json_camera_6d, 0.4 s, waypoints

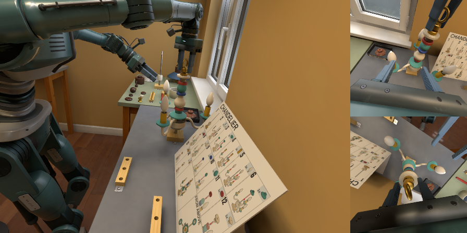R 40 -200 782, -12 90 42, -67 -39 63, 46. L -96 -181 850, 76 58 30, 2 44 -90, 69. Base. Camera 483, 12 -90 -42
{"right": {"position": [0.040, -0.200, 0.782], "rotation": [-0.730, 0.201, -0.653, -0.671, -0.386, 0.633], "gripper": 0.046}, "left": {"position": [-0.096, -0.181, 0.850], "rotation": [0.654, -0.686, -0.320, 0.017, 0.435, -0.900], "gripper": 0.069}, "base": [0.000, 0.000, 0.000]}

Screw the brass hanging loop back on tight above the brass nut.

{"right": {"position": [0.040, -0.199, 0.783], "rotation": [0.078, 0.428, -0.901, -0.989, -0.077, -0.123], "gripper": 0.046}, "left": {"position": [-0.096, -0.181, 0.850], "rotation": [0.660, -0.681, -0.317, 0.016, 0.434, -0.901], "gripper": 0.069}, "base": [0.000, 0.000, 0.000]}
